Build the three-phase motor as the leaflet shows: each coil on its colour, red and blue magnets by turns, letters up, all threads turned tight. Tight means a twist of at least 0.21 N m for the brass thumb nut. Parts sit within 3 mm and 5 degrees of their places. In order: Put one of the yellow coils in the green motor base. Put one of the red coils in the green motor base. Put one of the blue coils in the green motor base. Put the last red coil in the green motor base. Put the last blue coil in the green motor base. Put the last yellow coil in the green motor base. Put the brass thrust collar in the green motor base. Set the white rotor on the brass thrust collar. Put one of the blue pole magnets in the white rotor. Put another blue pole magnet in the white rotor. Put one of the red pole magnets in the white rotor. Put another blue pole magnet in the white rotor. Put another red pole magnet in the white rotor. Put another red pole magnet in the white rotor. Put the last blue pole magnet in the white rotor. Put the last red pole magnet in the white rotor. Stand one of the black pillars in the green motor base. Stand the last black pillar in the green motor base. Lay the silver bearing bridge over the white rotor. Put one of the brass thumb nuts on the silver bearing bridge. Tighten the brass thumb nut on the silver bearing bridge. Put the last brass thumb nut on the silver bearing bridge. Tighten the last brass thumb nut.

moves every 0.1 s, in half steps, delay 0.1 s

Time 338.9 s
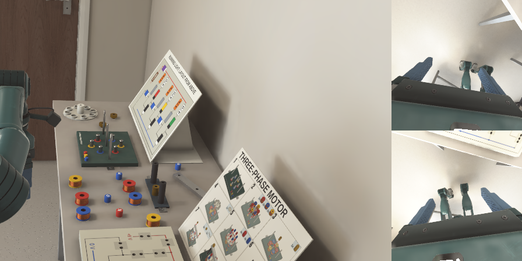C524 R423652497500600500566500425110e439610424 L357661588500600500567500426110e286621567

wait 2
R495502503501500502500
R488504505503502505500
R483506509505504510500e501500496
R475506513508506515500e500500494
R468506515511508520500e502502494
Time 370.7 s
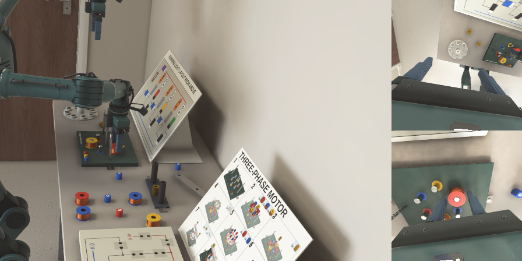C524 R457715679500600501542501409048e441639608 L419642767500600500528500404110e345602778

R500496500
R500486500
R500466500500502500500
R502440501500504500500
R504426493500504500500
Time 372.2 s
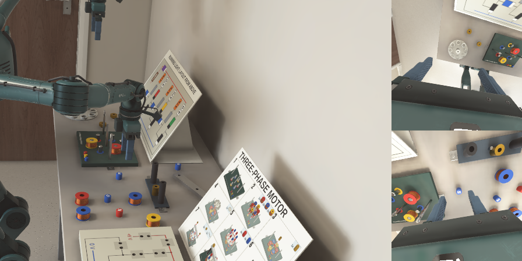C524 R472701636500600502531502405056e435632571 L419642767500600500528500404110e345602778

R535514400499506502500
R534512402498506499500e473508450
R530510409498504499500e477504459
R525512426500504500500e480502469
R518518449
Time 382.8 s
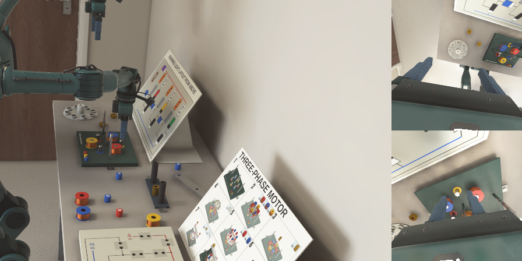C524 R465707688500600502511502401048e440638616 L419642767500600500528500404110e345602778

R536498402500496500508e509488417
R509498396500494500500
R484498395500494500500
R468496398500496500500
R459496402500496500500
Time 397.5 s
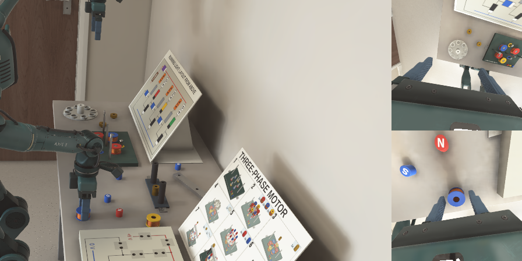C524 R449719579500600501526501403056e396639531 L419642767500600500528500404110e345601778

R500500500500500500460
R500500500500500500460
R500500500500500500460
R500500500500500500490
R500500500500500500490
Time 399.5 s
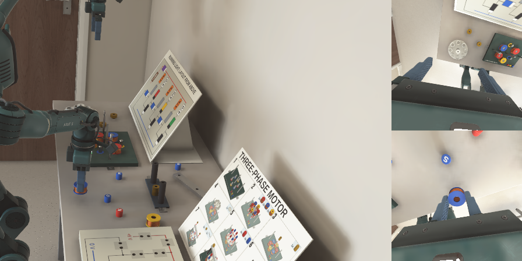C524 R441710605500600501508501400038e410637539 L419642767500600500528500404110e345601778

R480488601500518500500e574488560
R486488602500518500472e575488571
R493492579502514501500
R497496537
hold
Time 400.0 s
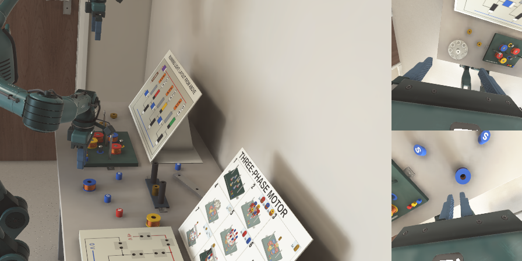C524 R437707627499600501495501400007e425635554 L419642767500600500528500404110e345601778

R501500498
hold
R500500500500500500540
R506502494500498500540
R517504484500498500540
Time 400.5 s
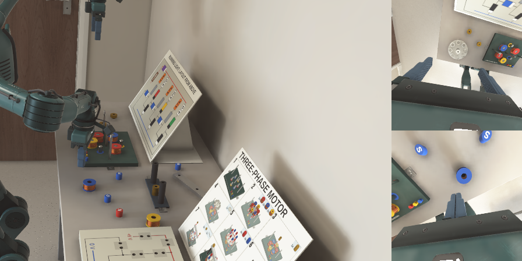C524 R437707626500600502496502400009e424635553 L419642767500600500528500404110e345601778

R528508475500496500540
R534510471500494500538
R531508474
R522504482500496500500
R512502489
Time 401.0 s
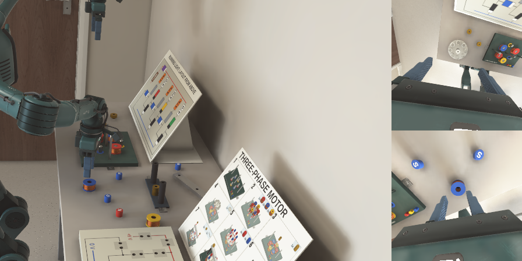C524 R445709620499600502499502400054e422636550 L419642767500600500528500404110e345601778

hold
hold
hold
R501510502
R502522501
R500534500
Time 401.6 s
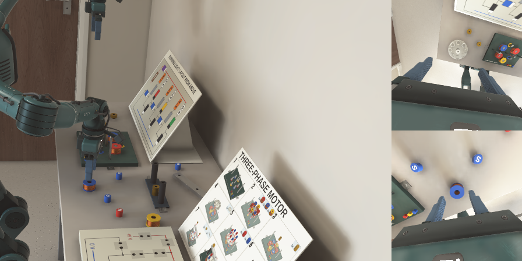C524 R446712619499600502500502400056e422637550 L419642767500600500528500404110e345601778

R498540499
R500532500
R500522500
R500510500
hold
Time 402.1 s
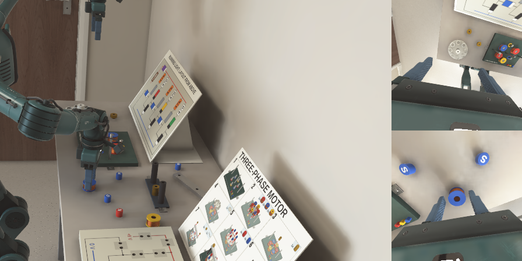C524 R446719619499600501500501400056e423639551 L419642767500600500528500404110e345601778

hold
R500500500500500500460
R500500500500500500460
R500500500500500500460
R500500500500500500460
R500500500500500500490
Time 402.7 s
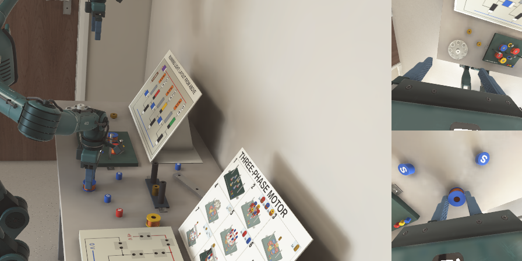C524 R446719619499600502500502400039e423639551 L419642767500600500528500404110e345601778

R500500500500500500490
R500500500500500500490
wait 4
R500486500
R499472504500504500500
R493466515500506500500e506482506
R486470531498508499500
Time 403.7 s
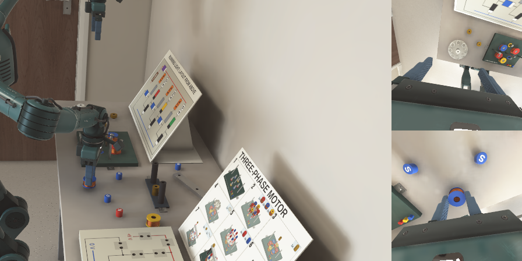C524 R445714620499600502497502400039e423637551 L419642767500600500528500404110e345601778

R474474559498510499500
R462480583500514500500
R463480595500516500500e550492578
R469480601500516500500e550492590
R486478607502516501500e544492595
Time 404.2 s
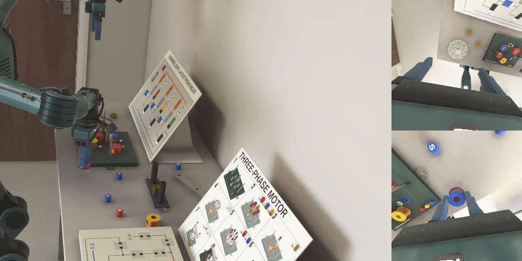C524 R436708642500600501485500401039e434635569 L419642767500600500528500404110e345601778

R505478608502516501500e537492597
R523478603500516500500
R532480600501516498500
R533484585501514498500
R530488568501512498500
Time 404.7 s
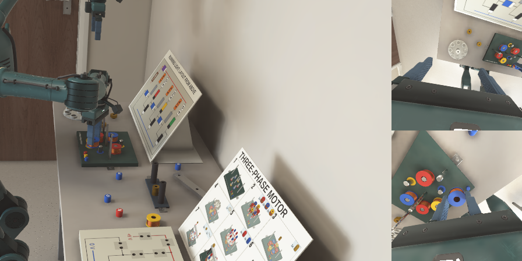C524 R441703669499600501471500404039e441634594 L419642767500600500528500404110e345601778

R520504544502508501500
R511518524502506501500
R505526510
R501524502501502498500
hold
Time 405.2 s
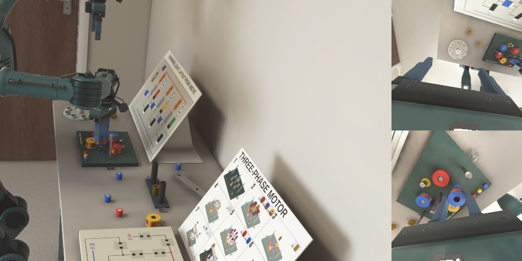C524 R444707675499600501466501406039e441637601 L419642767500600500528500404110e345601778

hold
R501500498
hold
R500500500
hold
R502500501
R502502501
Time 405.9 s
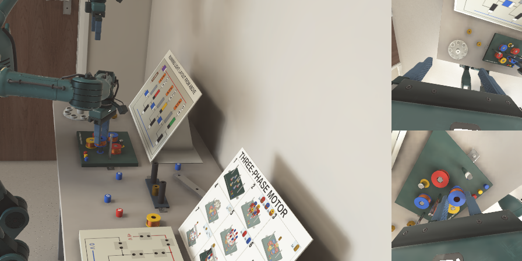C524 R444708675500600501466501406039e441638601 L419642767500600500528500404110e345601778

R502504501
R502504501
R500504500
R500508500
R500510500
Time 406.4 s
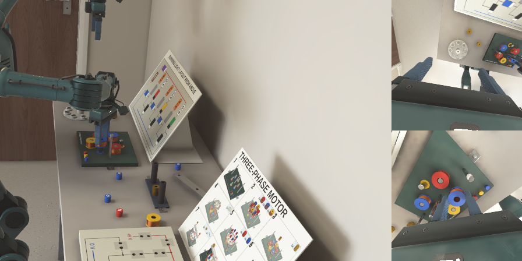C524 R444709675500600502466501406039e441638601 L419642767500600500528500404110e345601778

R500510500e501498504
R500510500
R500510500
R500510500
R500512500
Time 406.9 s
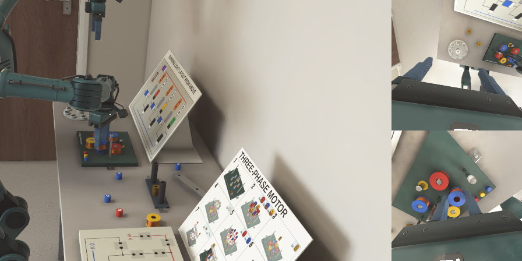C524 R444712675500600501466501406039e441639601 L419642767500600500528500404110e345601778

R500510500
R501510498
R501510498
R500510500
R500508500
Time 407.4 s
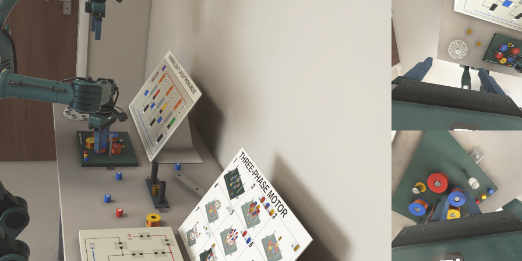C524 R444715675500600502466501406039e441641601 L419642767500600500528500404110e345601778

hold
hold
R500500500
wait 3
R500500500500500500510
R500500500500500500509
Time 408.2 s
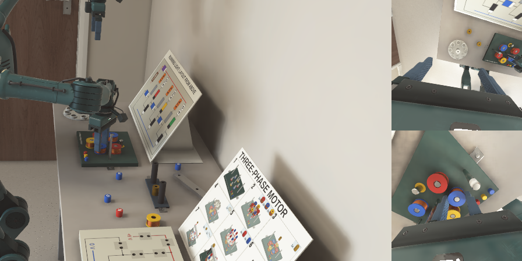C524 R444715675500600502466501406041e441641602 L419642767500600500528500404110e345601778

hold
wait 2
R500490500
R500478500500502500500
R500448500500506500500
R502418501500512500500
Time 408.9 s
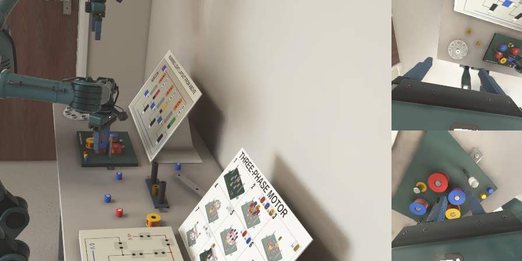C524 R444711675500600501465501406048e441638601 L419642767500600500528500404110e345601778

R504402493500514500500
R509404484500516500500e496448480
R522428463499516502500e494460465
R533456441499514502500e492476445
R543486421500514500500
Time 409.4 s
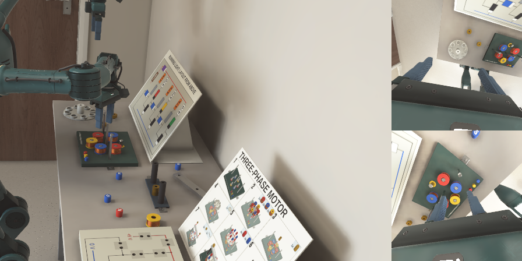C524 R447689669499600502452501412048e440628592 L419642767500600500528500404110e345601778

R549506408498516499500
R552520403498516501500
R553522401499516502500
R552522403500518500500e474510427
R552522403500518500508e474504440
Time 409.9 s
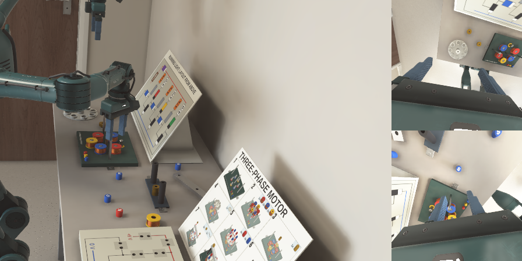C524 R461692645499600502440501420048e435631572 L419642767500600500528500404110e345601778

R552520403498516499500e473508444
R552520403500516500500e475516451
R552518405500516500500e479512460
R552520403498518499500
R554520404498518499500
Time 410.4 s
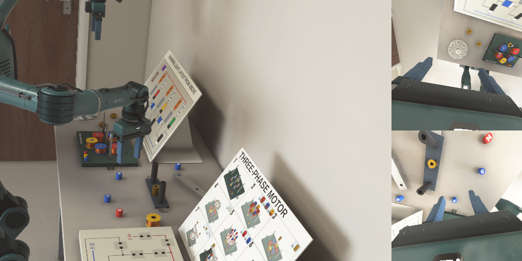C524 R476697619499600502428501430056e429633559 L419642767500600500528500404110e345601778

R552522403500516500500
R552520405500516500500
R552520405500518500500
R551518409498516499500e499506498 Le501500498
R546518416498514499500e503504505
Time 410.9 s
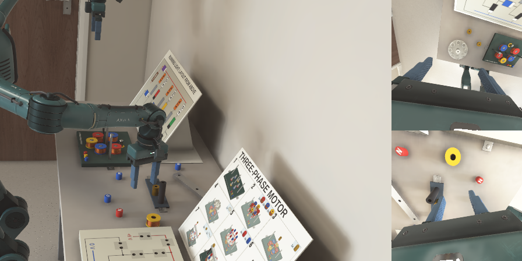C524 R490702593499600502418500443056e426637555 L419642767500600500528500404110e345601778

R536518438500512500500
R524522457500508500500
R513524479499506498500
R504522493
R500516500500502500500
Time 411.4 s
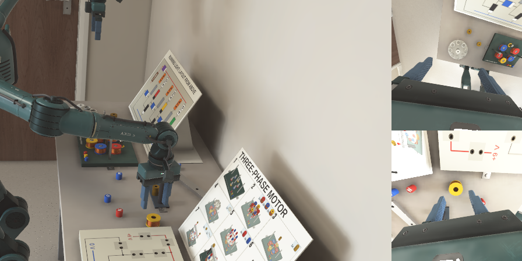C524 R498708581500600502413501450056e427640557 L419642767500600500528500404110e345601778

hold
hold
hold
R502510499
R504522499
R502534499
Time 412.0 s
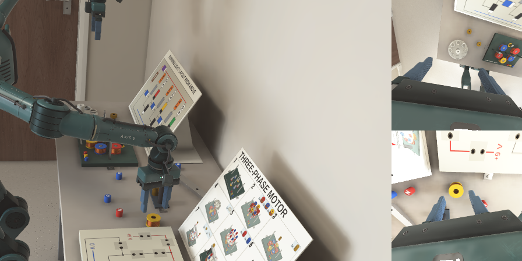C524 R498711580500600502413500450056e428641558 L419642767500600500528500404110e345601778

R502538499
R502532499
R501520502
R499510502
hold
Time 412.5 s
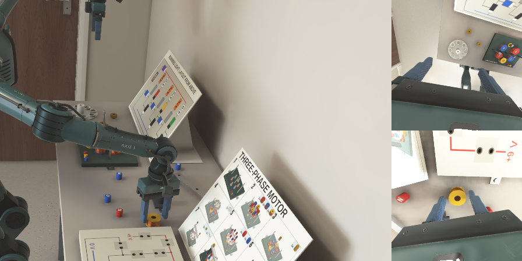C524 R498718581500600502413500450056e429644560 L419642767500600500528500404110e345601778

hold
R500498500500500500460
R500498500500500500460
R500500500500500500460
R500500500500500500460
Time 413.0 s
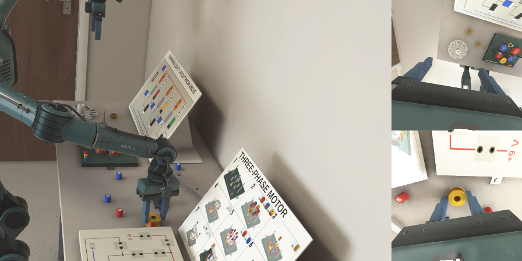C524 R498718581500600502413500450040e429644560 L419642767500600500528500404110e345601778

hold
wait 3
R500488500
R500470500
R500440500
R499420504e493462488
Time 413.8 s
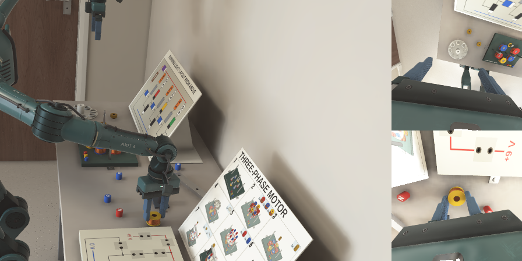C524 R498714581499600502413500450039e428642558 L419642767500600500528500404110e345601778

R495420517e492460491
R489436536
R479462563
R472484586
R468498597
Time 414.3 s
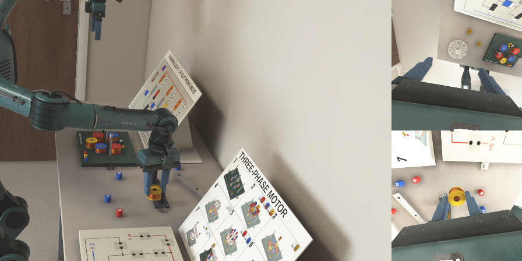C524 R495698591500600502413500450039e428635558 L419642767500600500528500404110e345601778

R467502603500500500500e514492523
R467504603
R467504603
R467504601500500500500
R467504601
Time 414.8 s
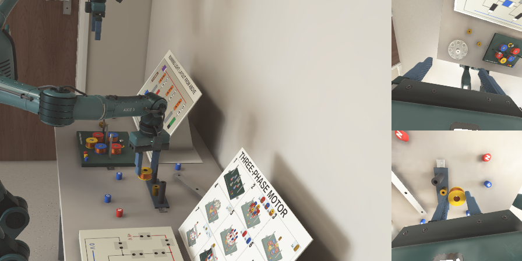C524 R485699618499600501413500450039e433635566 L419642767500600500528500404110e345601778

R467502601e522492551
R465504602
R467502601
R467504603
R467504601
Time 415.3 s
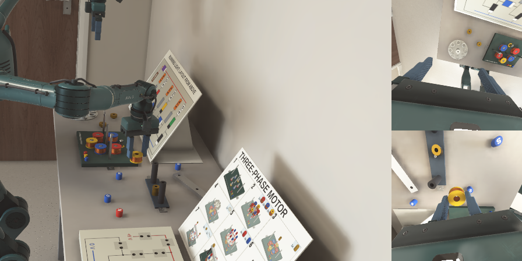C524 R476700645499600501413500450039e439634582 L419642767500600500528500404110e345601778

R467502603501500498500e516498578
R467502601e512498579
R467502603e507500581
R467504601e503506587
R468502597e497504585
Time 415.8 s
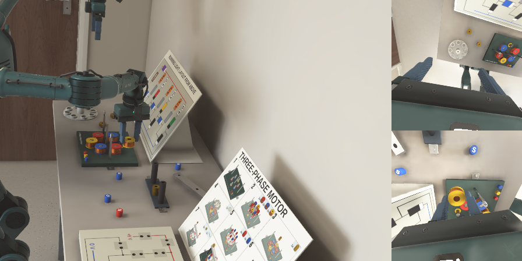C524 R467701672500600501413500450039e441635604 L419642767500600500528500404110e345601778

R472502586
R477504568
R486514546
R492524525
R497528510
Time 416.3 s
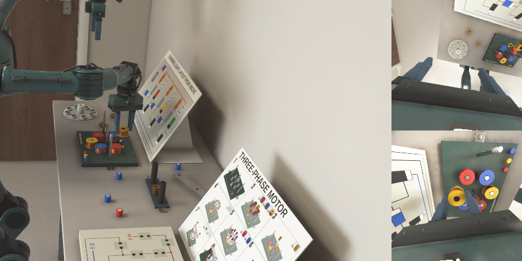C524 R460703690499600501413500450039e439638619 L419642767500600500528500404110e345601778

R499524502
hold
R500504500
hold
hold
hold
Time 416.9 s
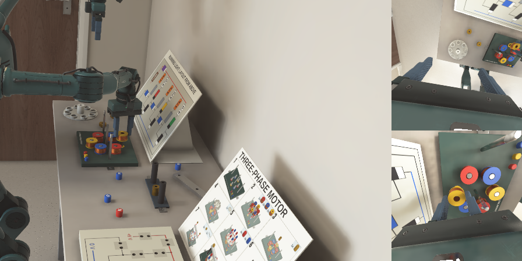C524 R460708691500600501413500450039e439640619 L419642767500600500528500404110e345601778

R498500499
R498502499
R499504498
R501506498
R500508500
R500510500
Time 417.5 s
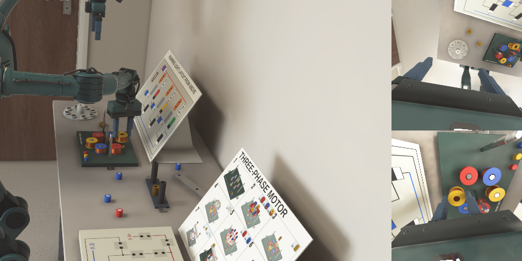C524 R460709691499600502413500450039e439640619 L419642767500600500528500404110e345601778

R500510500
R500510500
R500510500
R500510500
R500510500
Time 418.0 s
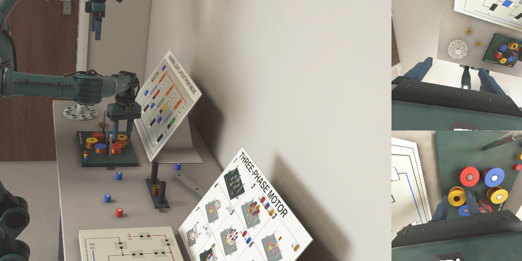C524 R460712691500600501413500450039e439642620 L419642767500600500528500404110e345601778

R500512500
R500512500
R500510500
R500510500
R500508500
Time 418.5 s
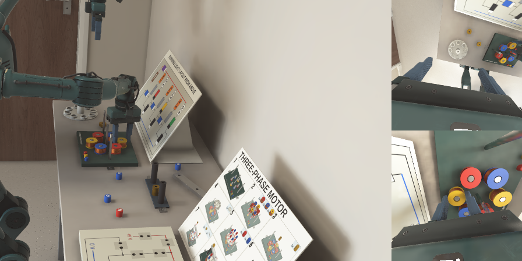C524 R460714691499600501413500450039e438644620 L419642767500600500528500404110e345601778

hold
hold
R500500500
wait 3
R500500500500500500510
R500500500500500500509
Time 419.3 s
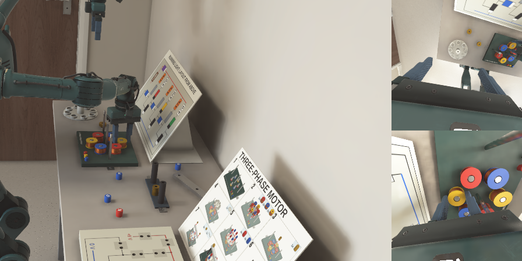C524 R460714691500600501413500450044e438644620 L419642767500600500528500404110e345601778

hold
hold
R500496500
R500486500
R501474496501502498500
R506464487501504498500
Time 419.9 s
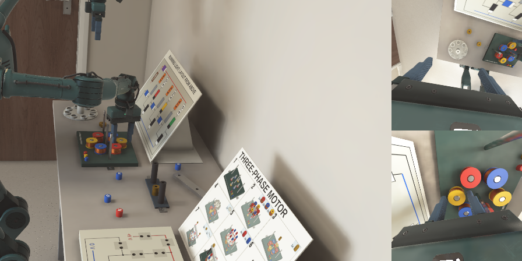C524 R460713691500600501413500451048e439642619 L419642767500600500528500404110e345601778

R516464469500508500500
R528474444499510502500
R541482420500512500500
R547484406500514500500e505484422 Le500500500
R549484400500516500500e502482423
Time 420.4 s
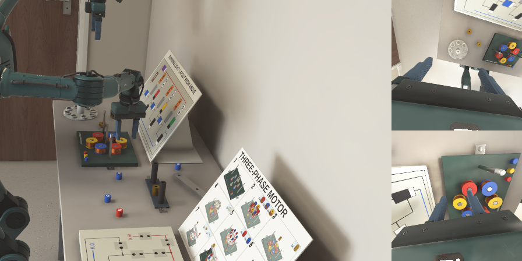C524 R467705677501600502409501458048e441638604 L419642767500600500528500404110e345601778

R547482399499516502500e497484426
R549484400499516502488
R549482402500514500500
R549482400500514500500
R549482400500516500500
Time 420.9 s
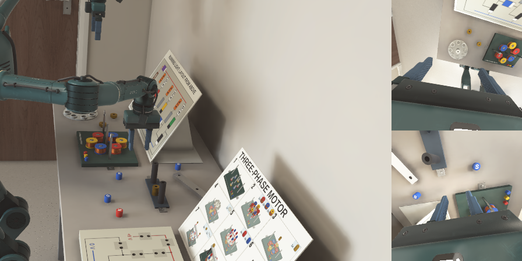C524 R481700651500600502404501471036e439636585 L419642767500600500528500404110e345602778

R549484402500516500500e486492450
R549484402498514499500e487490459
R544488409498514499500e489492467
R537500428500512500500
R526516449500510500500
